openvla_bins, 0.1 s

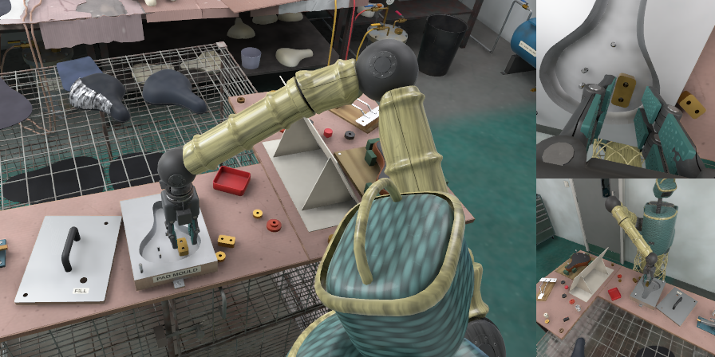R -215 142 1220, -7 72 69, 94 -18 29, 36. Base. Camera 1906, 7 -72 -69

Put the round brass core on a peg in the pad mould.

142 121 123 129 127 128 81 128 128 128
